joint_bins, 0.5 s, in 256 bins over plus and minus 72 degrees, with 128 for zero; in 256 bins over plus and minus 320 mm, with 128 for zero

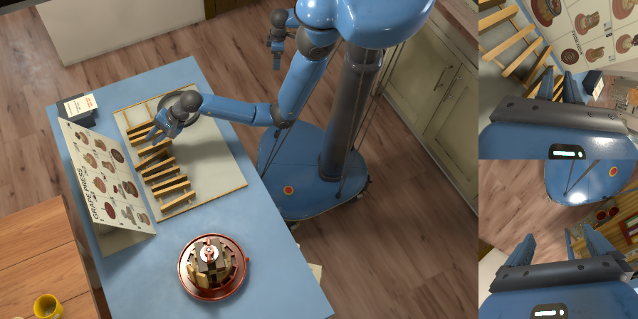R joints 0 -43 132 0 -89 0, 176 -215 789, 0 0 -100, 0 100 0, 94. L joints 6 5 108 -10 -70 -110, 602 305 921, 66 23 -71, 74 -32 59, 21. Torso joints 682. Base. Camera 207 1213 2355, 5 -51 -86, -100 -7 -2

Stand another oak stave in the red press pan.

128 128 128 128 128 128 255 93 136 102 86 130 108 57 128 128 128 128
